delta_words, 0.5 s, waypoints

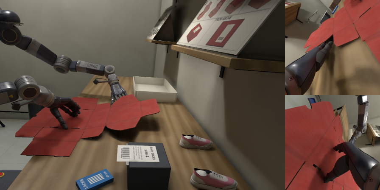R -289 382 749, 54 84 5, -4 -4 100, 96, tips 10 -14 122, 17 106 124, 4 106 125, -13 107 122, -28 104 102. L -104 412 1029, 27 96 -10, -34 20 92, 29, tips 55 -104 75, 26 -143 98, 5 -153 103, -18 -145 98, -39 -120 88. Base. Camera 1193, 3 30 95, 100 -9 0

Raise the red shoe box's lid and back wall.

R right 2 down 12 near 1 tipnear 1 tipleft 1 close 6t511504502i506500500m500500500 L right 3 up 6 near 1 cw 2 tipright 2 open 1t500500500i501499499m500500499r500500500l500497496 B500500500
